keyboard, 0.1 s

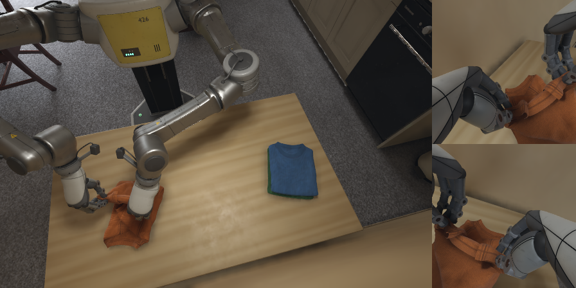R -362 733 175, 19 98 8, -3 9 -100, 1, tips 18 45 132, 25 62 135, 6 62 135, -11 57 132. L -234 734 158, -17 98 13, 20 -9 97, 0, tips 18 -46 132, 24 -62 135, 6 -62 135, -11 -58 131. Base. Camera 871, 0 89 45, 100 0 0

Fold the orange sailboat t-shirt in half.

R> a1 f7 s7 x1 L> a2 f7 s6 index 0 1 0
